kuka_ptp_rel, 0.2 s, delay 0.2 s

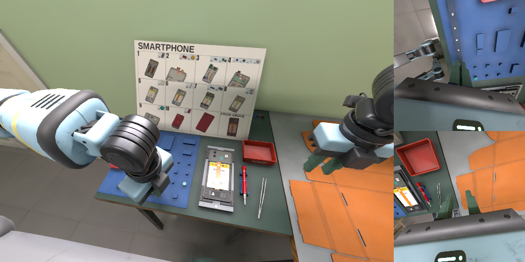R joints 149 55 -111 123 -78 82 66, 436 -242 118, 0 0 -100, -1 -100 0, 30. L joints 123 40 -97 135 84 -85 -18, 354 137 36, 0 0 -100, 92 -39 0, 3. Torso joints 308. Base. Head 9 49. Camera 222 12 443, 65 10 -75, 15 -99 0

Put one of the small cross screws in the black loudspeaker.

R: PTP_REL {A1 0.01, A2 -0.08, A3 0.00, A4 0.10, A5 -0.02, A6 -0.01, A7 0.17}
L: PTP_REL {A1 0.68, A2 -7.72, A3 0.01, A4 -4.81, A5 0.94, A6 0.43, A7 2.88}
L: GRIP(4.6)
